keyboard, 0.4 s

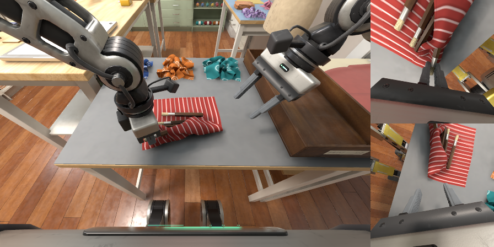R 157 238 243, -43 90 0, -45 -21 87, 55. L -96 314 190, 0 100 0, 43 0 -90, 11. Base. Head 0 53. Camera 347, 0 80 61, 100 0 0

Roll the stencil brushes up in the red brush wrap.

L> a2 r1 s1 x3
